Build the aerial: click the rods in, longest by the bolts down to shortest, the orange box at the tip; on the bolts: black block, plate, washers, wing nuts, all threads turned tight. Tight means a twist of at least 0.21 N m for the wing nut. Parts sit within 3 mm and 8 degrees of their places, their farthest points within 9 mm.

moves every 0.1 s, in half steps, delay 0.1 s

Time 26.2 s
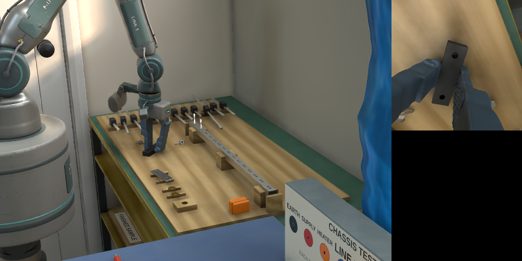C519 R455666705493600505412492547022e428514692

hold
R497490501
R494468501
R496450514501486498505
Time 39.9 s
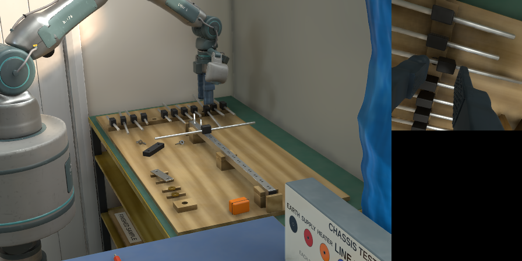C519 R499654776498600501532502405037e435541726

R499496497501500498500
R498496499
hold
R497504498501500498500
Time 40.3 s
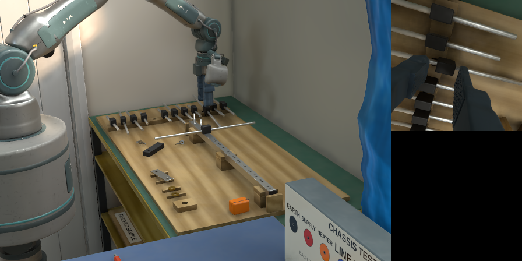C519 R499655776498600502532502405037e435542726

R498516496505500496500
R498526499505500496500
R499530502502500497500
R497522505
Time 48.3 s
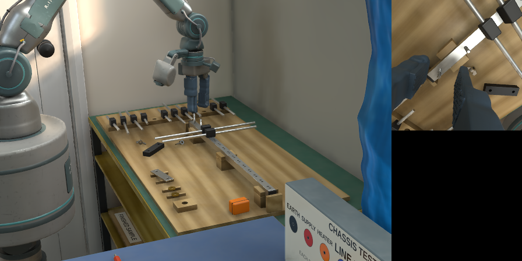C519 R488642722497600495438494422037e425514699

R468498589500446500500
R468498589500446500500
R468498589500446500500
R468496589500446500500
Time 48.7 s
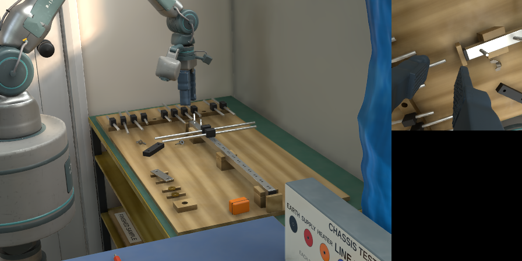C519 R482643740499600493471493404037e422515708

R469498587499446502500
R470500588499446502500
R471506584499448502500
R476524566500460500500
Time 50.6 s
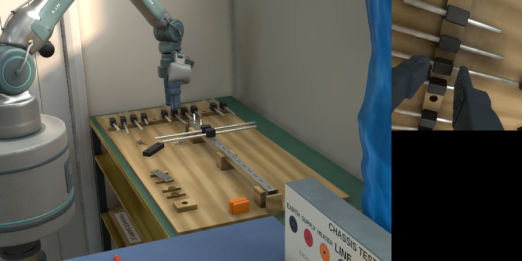C519 R472656771503600492534491406037e420527727

R498526503
R496516502
hold
R498504499500500500490
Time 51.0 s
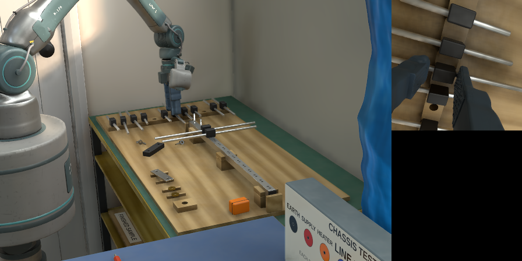C519 R472660772503600492534491407037e422530729

R498502499500500500490
R498504496500500500490
R498504496500500500490
R498502496500500500490
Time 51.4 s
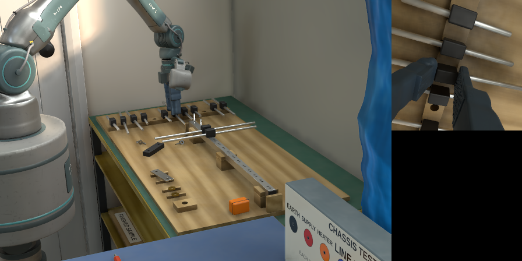C519 R472660773503600492534491406027e422530729

R499502494500500500490
hold
hold
R498482496
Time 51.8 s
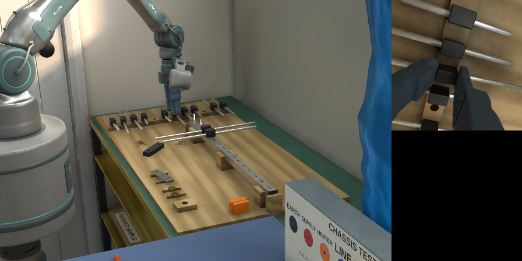C519 R472660772503600492534492406026e422530729

R498458496
R501420496
R501400488500504500500
R509400468500516500500
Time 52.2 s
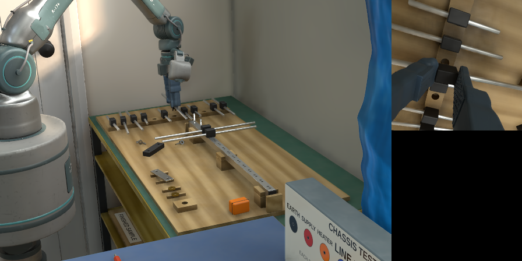C519 R472650772504600492534492406026e419526727

R518420444500528500500
R525452423499538502500
R527480412499544502500
R526496410499548502500
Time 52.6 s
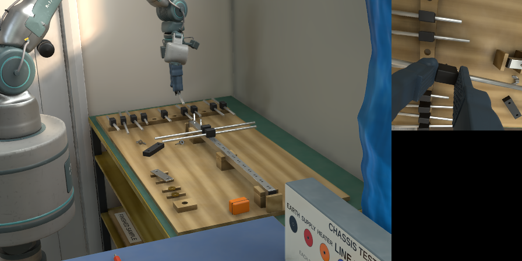C519 R476637760501600492514492401026e417517717

R526498410498548499500
R528496411498548499500
R529498409498546499500
R527498408500546500500
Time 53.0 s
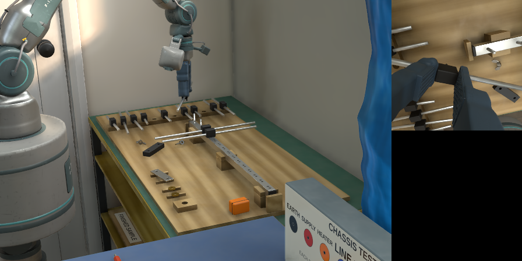C519 R482637743498600492481492402026e420514708

R527498408500546500500
R528496411500548500500
R528498411498548499500
R528496411498546499500
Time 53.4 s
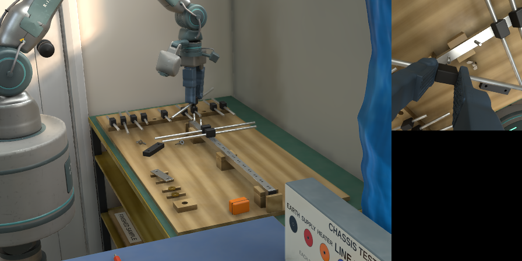C519 R487637725496600493450492414026e423513700

R526496410500546500500
R528498411500546500500
R528498411500546500500
R528498411497546501500
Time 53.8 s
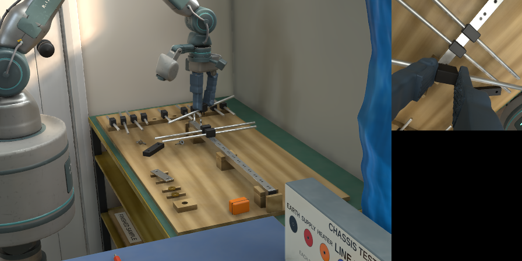C519 R493637707494600495425492434026e426512691

R527500412498546499500
R525512423498542499500
R518524437500534500500
R511536462500520500500
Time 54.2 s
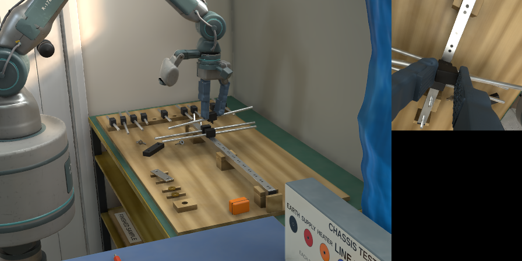C519 R498638691492600497409491460026e430514682

R504538483498508499500
R499524497
hold
hold
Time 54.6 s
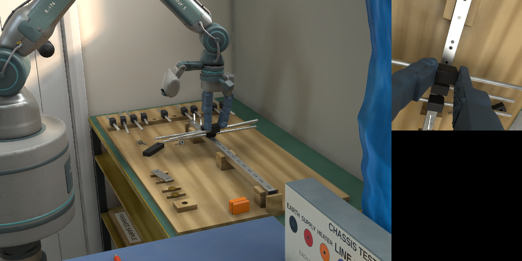C519 R500645687492600497407491466026e435517680

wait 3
R497498501
R496498502
hold
hold
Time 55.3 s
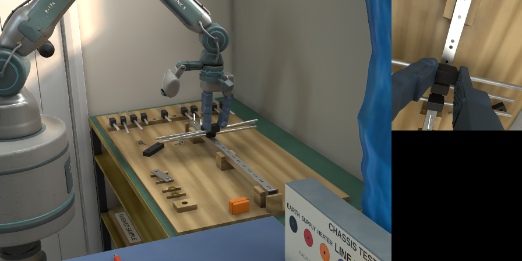C519 R499645687492600497407491465026e435517680

hold
R499506502501500503500
R499512502498502506500
R499518502497502508500
R497516501498500506500
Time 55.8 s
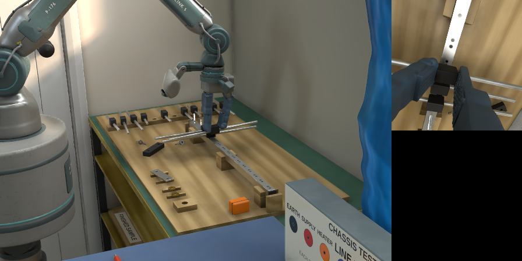C519 R499646688490599497407489466026e436519681

R497516501
R498514499
R498518499
R497524501
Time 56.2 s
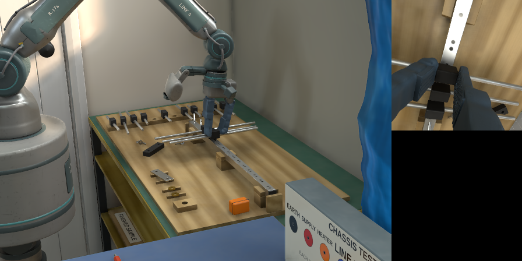C519 R499650688487599496407486466026e439521681

R497524501
R496532499
R496532499499500502500
hold
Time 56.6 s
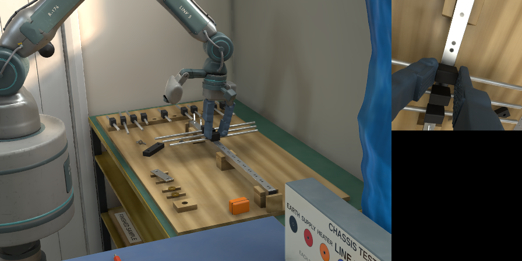C519 R500651687488599496407487466026e440522681

R496520499
R497510501
R497498501
R497490501
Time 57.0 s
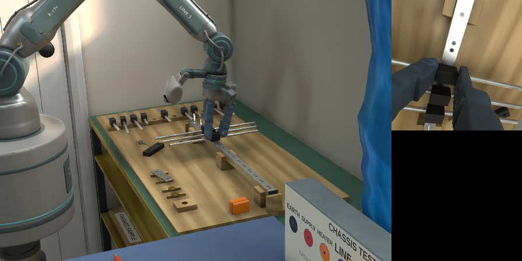C519 R500651687487599496407487466026e440522681

R497488501
hold
hold
hold
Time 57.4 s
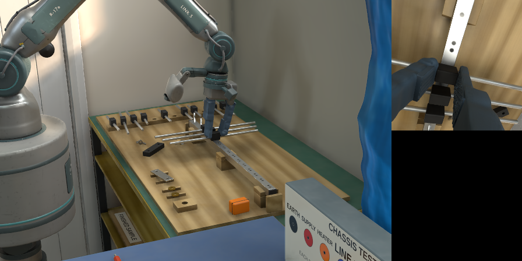C519 R500650688486599495407486466026e439522682

hold
R497500501
R497504501500500500511
R497504501
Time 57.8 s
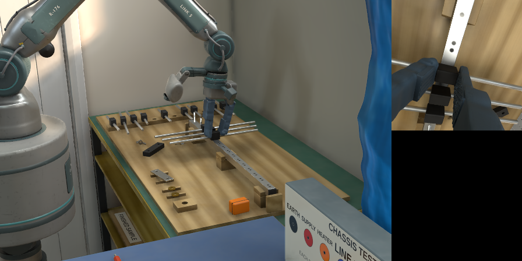C519 R500650687487599495407486466026e439522681

R499500502
hold
R497498501
R497480501
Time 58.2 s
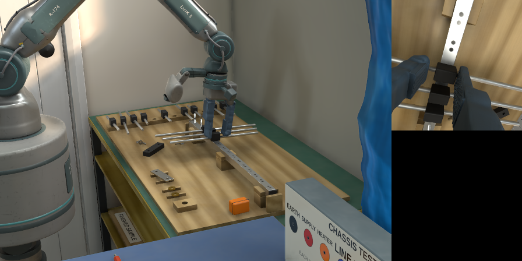C519 R500651688487599495407486466037e440522682

R491462506500496500500
R471458526501484498500
R446474548504470498500
R433490566504462498500
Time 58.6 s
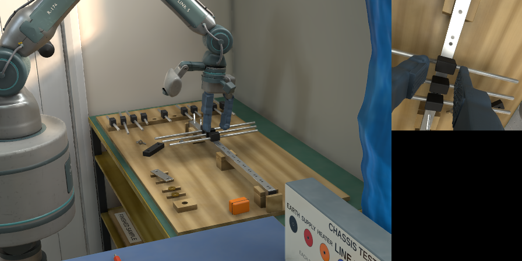C519 R498645689487599495408486462037e436518682

R429498568504458498500
R429502568504458498500
R429502568503458499500
R429502568503458499500
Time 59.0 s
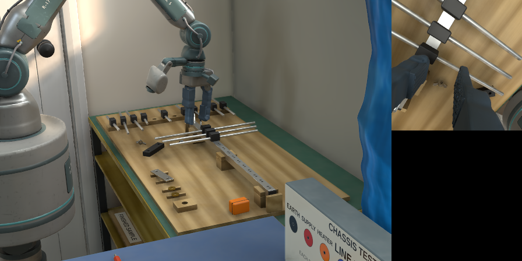C519 R484645703491599494422489438037e427512689

R429502568503458499500
R427502567503458499500
R429504568503458499500
R430504566503458499500
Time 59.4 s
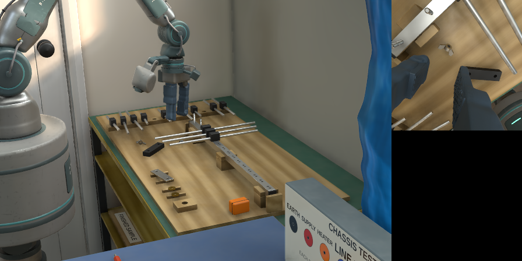C519 R470646716493600493444491418037e419509696

R428504565503458499500
R430502566503458499500
R429502568501460498500
R430502566501460498500
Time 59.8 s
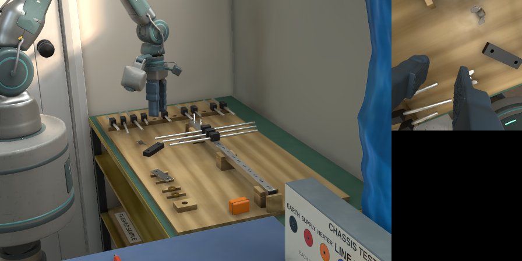C519 R456647730497600492470492405037e412507703

R428502565500458500500
R428502565502458501500
R430504566500458500500
R432508563500460500500
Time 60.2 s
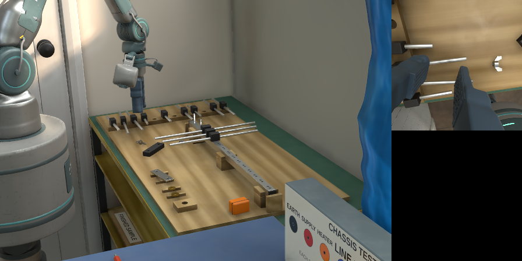C519 R442648744500600491498491400037e404506711

R438512557500464500500
R459524537502476501500
R479532517502488501500
R494524501
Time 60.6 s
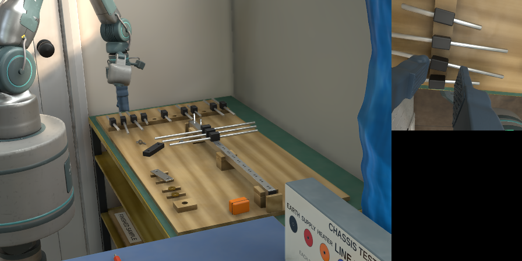C519 R431651756503600491523491403037e398508718

hold
R499498497
hold
hold
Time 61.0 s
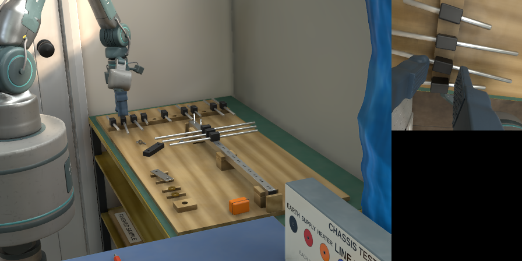C519 R430654756502600491524491403037e400510721

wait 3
R499498497
hold
hold
R498510499
R499522502501502498500
R498530503
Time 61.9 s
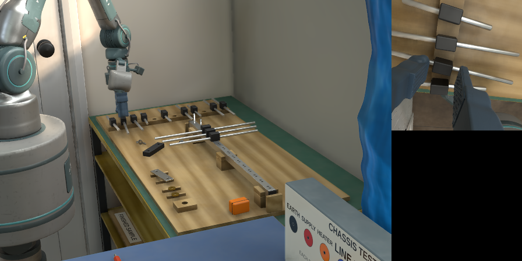C519 R430656756502600492524491403037e400510721

R498526503
R497516501
hold
R498502499500500500490
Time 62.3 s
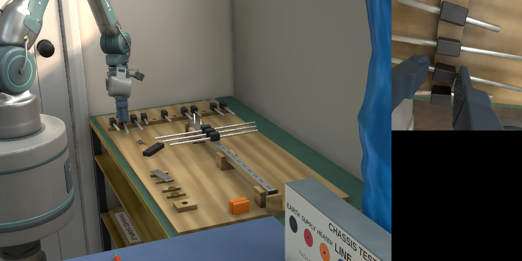C519 R430660757503600492523491403037e402513724

R498502499500500500490
R498502499500500500490
R498502496500500500484
R498502496
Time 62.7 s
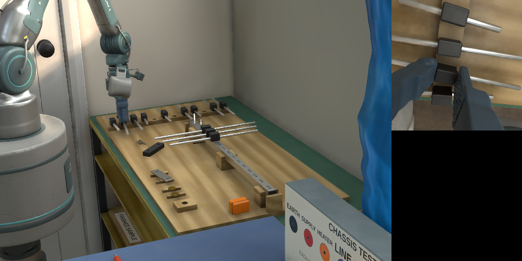C519 R430660757503600492523492403028e402513725

hold
hold
hold
R498480496
R502458494
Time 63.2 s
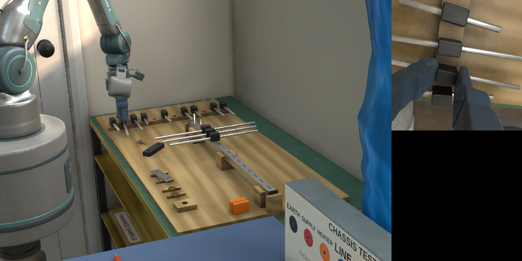C519 R430660757503600492523492403026e402513725

R515434481500508500500
R532428463500518500500
R550444442500530500500
R562470431500536500500
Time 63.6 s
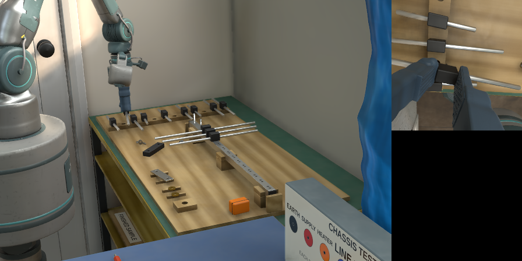C519 R434648753502600492516492402026e399507717

R567488424499540502500
R569490425498540499500
R569488425498540499500
R567488424498540499500
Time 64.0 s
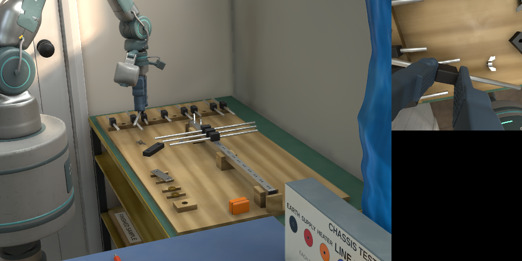C519 R446646740499600492492492401026e405505707

R568490423498540499500
R567490424498538499500
R569490425498538499500
R569488425498540499500
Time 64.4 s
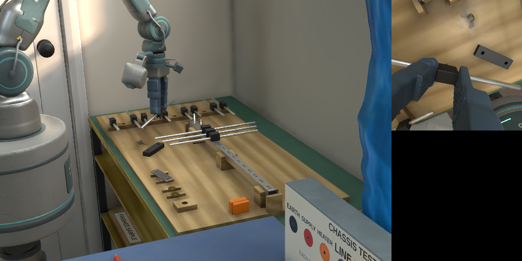C519 R461644723496600492462491408026e412505699

R569490425499540497500
R569490425498540499500
R569490425498538499500
R569490425500538500500
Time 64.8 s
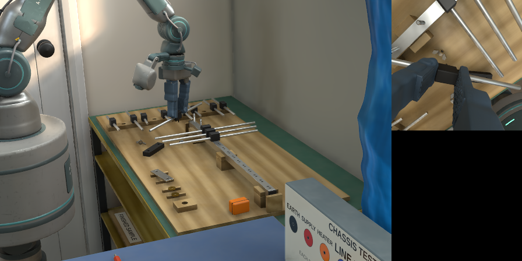C519 R475642708494600493438491422026e418507692

R569488425501540498500
R567490424498540499500
R566490426498538499500
R566492429498538499500
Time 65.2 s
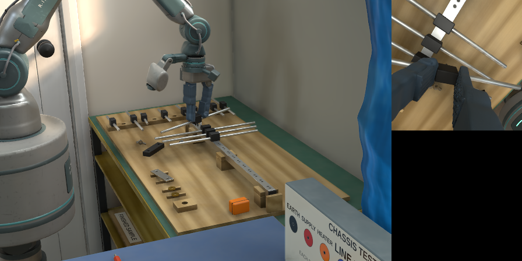C519 R489640693492600495419491442026e426510684

R564496432498538499500
R557506439498534499500
R536520459499520497500
R515530481499508497500
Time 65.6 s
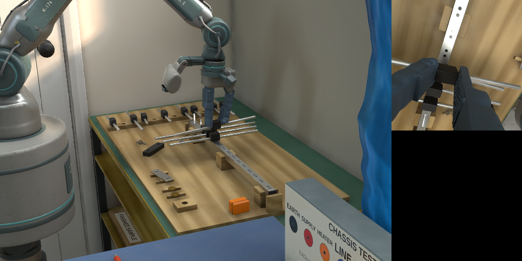C519 R502641680491600497407491464026e433515677

R499524497
hold
R499498502500500500500
hold
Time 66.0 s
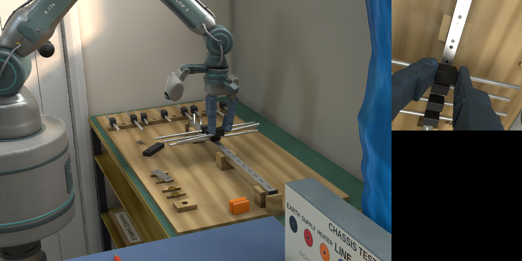C519 R502645679492600497407492465026e436518676

hold
R497504501501500503500
R497512501498502506500
R499516502497502508500
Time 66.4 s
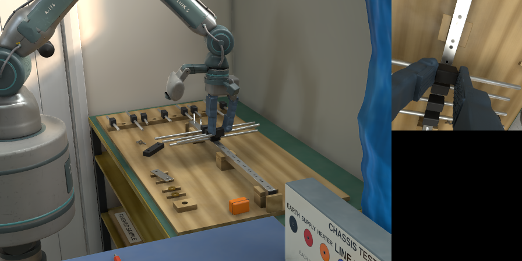C519 R502646679491600497407490465026e437519676

R498516503496500507500
R496514502498500503500
R496514499
R498518499
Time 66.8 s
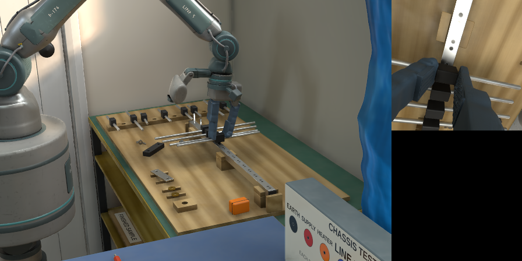C519 R502649679487599495407486467026e440522677

R497524501
R497524501
R496530499
R496532499
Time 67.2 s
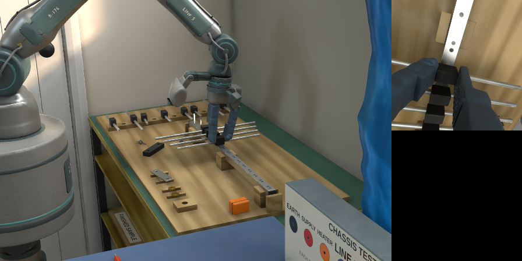C519 R502651679487599495407486467026e441523677

R496530499
R496520499
R497508501
R497498501
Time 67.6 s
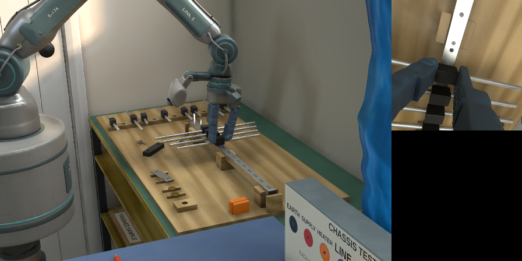C519 R502651679487599495407487467026e442524677

R497488501
hold
R497488501
hold
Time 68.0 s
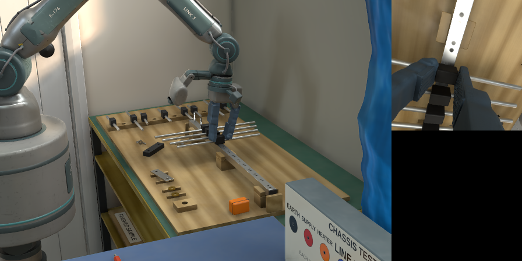C519 R503650679486599495407486467026e441523677

hold
hold
R497500501
R497504501500500500511
R497504501
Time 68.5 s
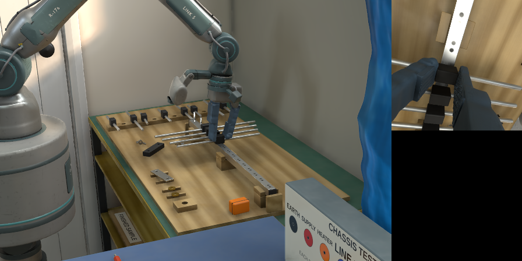C519 R503650679487599495407486467026e441523677

hold
R497502501
hold
R497500501500500500490
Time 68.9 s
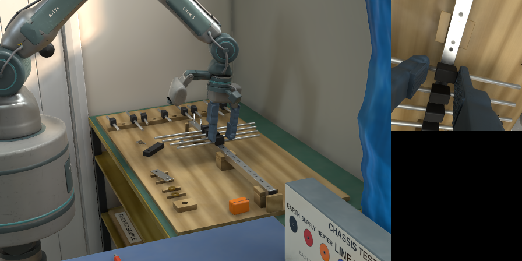C519 R502650679487599495407486467037e441523677

hold
hold
hold
hold
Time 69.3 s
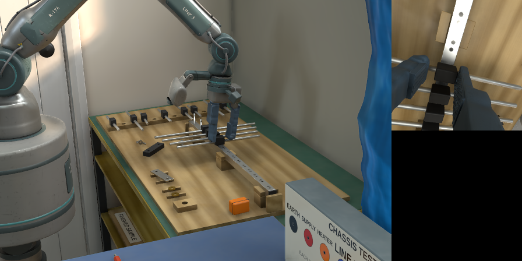C519 R502651679487599495407486467037e441523677

R497476501499500502510
R494456506499496502505
R477450528501484498500
R455466554504470498500
